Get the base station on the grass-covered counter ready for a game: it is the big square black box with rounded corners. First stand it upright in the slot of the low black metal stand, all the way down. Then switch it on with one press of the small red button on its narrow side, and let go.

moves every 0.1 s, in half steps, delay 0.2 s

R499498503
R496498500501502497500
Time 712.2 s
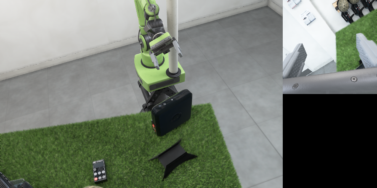C551 R512666421518507402410541486094e486632535

R492498498505504492500
R481502493509510485500
R468506487515516476500
R456510483519524466500
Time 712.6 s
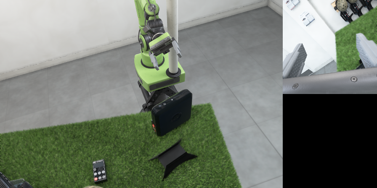C551 R510666420516510402412547491094e486632535

R450512482523528459500
R449514483524530456500
R451516486524532456500
R451520491522536457500
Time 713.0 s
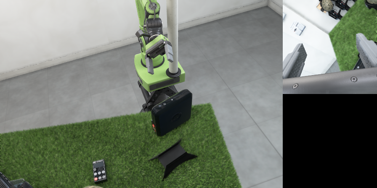C551 R499669415500525403432571518094e488631532

R455522493521536458500
R459524495520538457500
R462524500520538457500
R468528502521540458500
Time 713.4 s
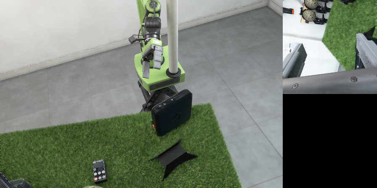C551 R490674413486542410465582544094e490631528

R472528501519540459500
R478530502520542461500
R482532505520544461500
R490532506518544462500
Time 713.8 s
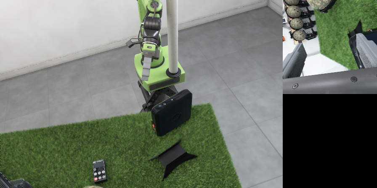C551 R485681413476560424504579561094e493631521

R494532506518544462500
R500532507518544462500
R503530508517546463500
R508530509517546463500
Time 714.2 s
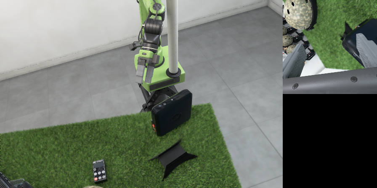C551 R484688414473577442545564563094e495632512

R513528509518546465500
R516526506518546465500
R519524507517546468500
R520524506517548468500
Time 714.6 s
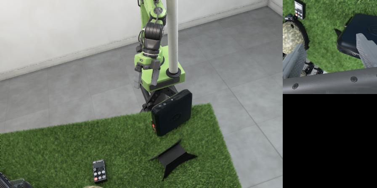C551 R486694415477588458574544551094e497633503

R525522505520548468500
R525518505520548468500
R527516504519548471500
R528512503522550474500
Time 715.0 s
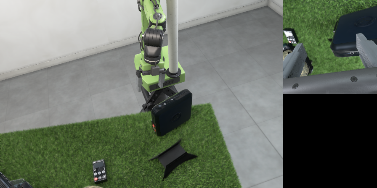C551 R492699416488597480596516521094e497637493

R532510501523550476500
R535508499523552476500
R537506498524552478500
R538502497524550478500
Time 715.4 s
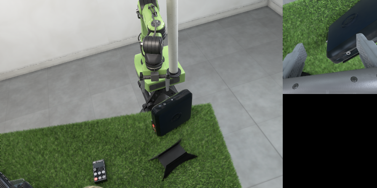C551 R497701416499600496600500490094e495642482

R540500496525550479500
R539498494526550481500e497546443
R540498491527548483500e498550442
R536500489529550482500e501556442
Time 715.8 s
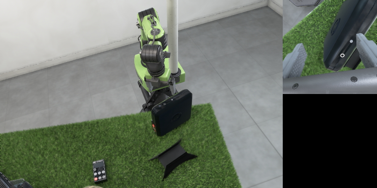C551 R506701414518598513586491450094e494650471

R535500487529550482500e499560443
R531504489527546483500e495556451
R525506491525542487500e490548462
R519504493520532490500e489538472
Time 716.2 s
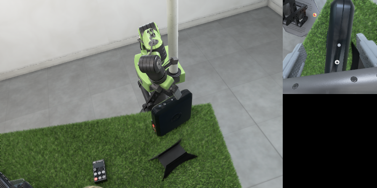C551 R513702411533591523566494425094e494661460

R513502494515522493500e491528479
R508502497507512496500e494518487
R504500502
hold
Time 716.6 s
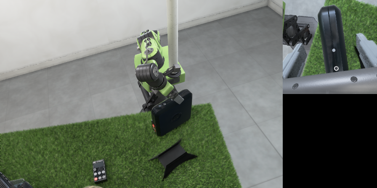C551 R515703409543587526552500414094e492666456

hold
hold
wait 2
R502498506
hold
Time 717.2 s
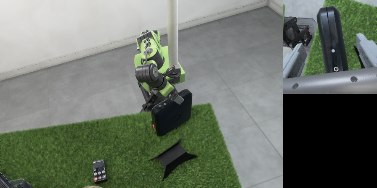C551 R515703409543587526552500414094e492666456

hold
R500498504
hold
R500502504500500500488
R500514504
R503530505e488494503
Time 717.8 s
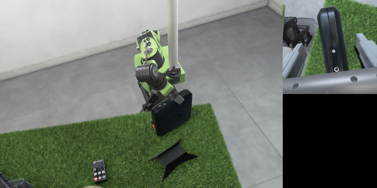C551 R516703409543587526552500414094e492666457

R505550504e481496503
R507562503
R505560504
R505548504
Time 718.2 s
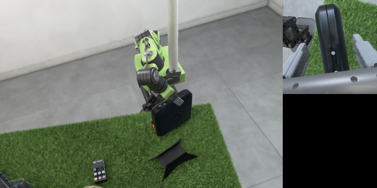C551 R516713410543587526552500414082e488665458

R502532503
R502520503
hold
hold
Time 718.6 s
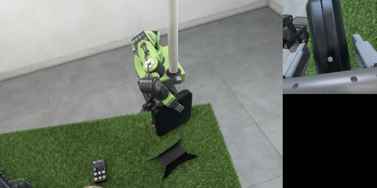C551 R517720410543587526552500414082e486666457

R500498504500500500460
R500498504500500500460
R500498504500500500460
hold
R499498503500500500460
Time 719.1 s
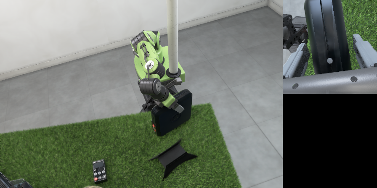C551 R517721410543587526552500414082e486666457

R499498503500500500473
hold
hold
hold
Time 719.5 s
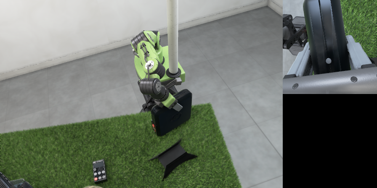C551 R517721410543587526552500414059e486666457

hold
R501492502500502500500
R501486502499506498500
R501480502499514498500
R501476502497520499500
R503480501498526501500
R502484499500532500500
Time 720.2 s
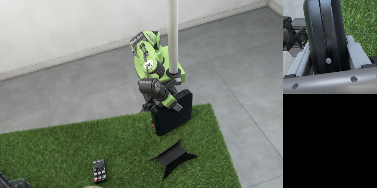C551 R517720409545586523546500411059e484665458

R502490499500532500500
R500492500500532500500
R501496502500532500500
R501498502500532500500
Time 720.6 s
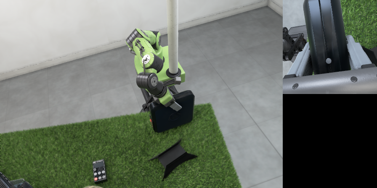C551 R518718408549587512525500403059e478663460

R501504502500524500500
R502508503500516500500
R502506503500508500500
R503506505500504500522
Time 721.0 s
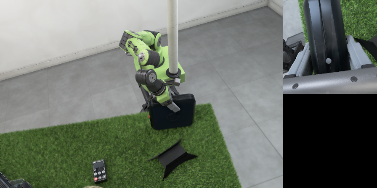C551 R517720407550587502505500400059e470666460

R503502505
hold
hold
hold
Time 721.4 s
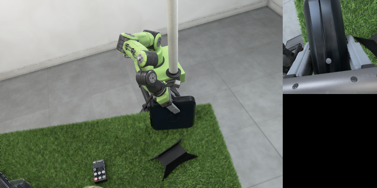C551 R518721407550587500501500400059e469667460

hold
R498498504499500498500
R491498504500500496500
R479498504501500490500
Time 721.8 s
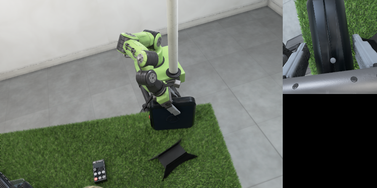C551 R518721407550587501502500400081e468667460

R463496502501500480500
R447496503500500471500
R444496502499500465500
R452496503501500464500
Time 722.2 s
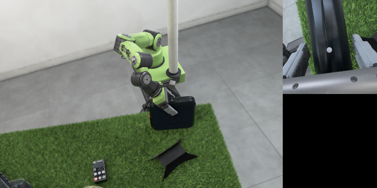C551 R511721407561579501502500400081e459671462

R473496503501500464500
R492498503501500464500
R502498503501500464500
R505496504502500463500
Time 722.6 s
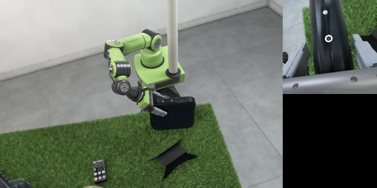C551 R504721407579561501502500400081e447682464

R505496504500500462500
R502496503500500462500
R502496503501500464500
R502496503501500464500
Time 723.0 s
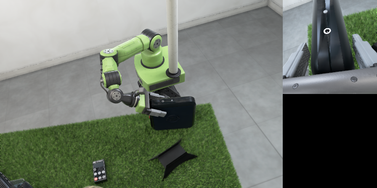C551 R504720407593538501502500400081e439696464

R507496503501500464500
R508496505500500467500
R512494504500500471500
R514496503501500476500
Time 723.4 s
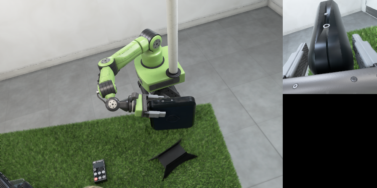C551 R504720407599516502502500400081e437710465

R514496503501500483500
R511496502501500490500
R508496505500500496500
hold
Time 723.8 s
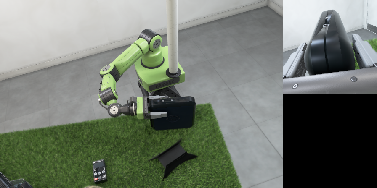C551 R507720407600501502502501400081e437719465

hold
R499498503500500500460
R501498502500500500460
R502498503500500500460
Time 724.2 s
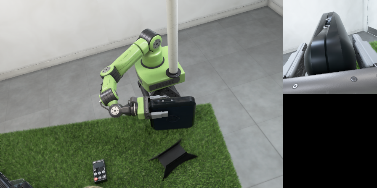C551 R507719407600500502502501400081e437720465

hold
R502498503500500500471
hold
hold
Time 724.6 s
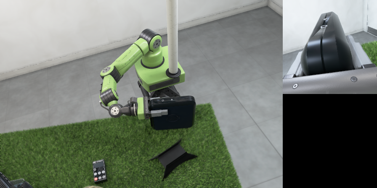C551 R507720407600500502502501400059e437720465

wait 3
R500488504
R500474504
R502454503498504501500
R502440499497510499500
R500434493498518497500
